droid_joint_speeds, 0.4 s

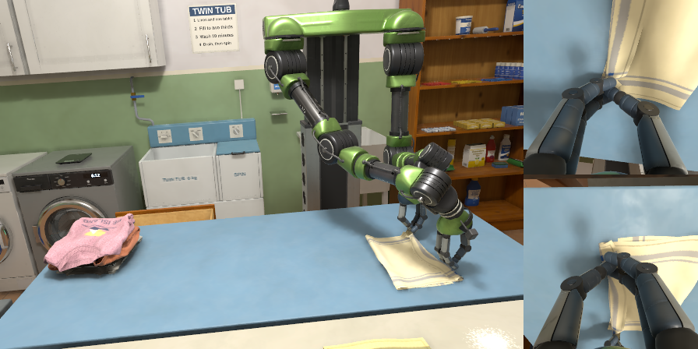R joints -26 43 47 39 -74 104, 649 129 897, 5 3 -100, 8 -100 -3, 0, tips 0 0 143, 12 0 146, -12 0 146. L joints -7 -4 115 38 -100 112, 434 119 897, 0 3 -100, 8 -100 -3, 0, tips 0 -1 143, 12 -1 146, -12 -1 146. Torso joints 668. Base. Camera 1482 -431 1458, -95 7 -31, 9 99 -6

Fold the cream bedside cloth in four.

[0.00, -0.01, 0.04, 0.00, -0.02, 0.02, 1.00, 0.000, -0.031, 0.018, 0.000, 0.029, 0.015, 0.000, 0.030, 0.015, 0.00, 0.01, 0.01, 0.00, -0.01, 0.02, 1.00, 0.000, 0.000, 0.000, 0.000, 0.000, 0.000, 0.000, 0.000, 0.000, 0.000, 0.000, 0.000, 0.000]
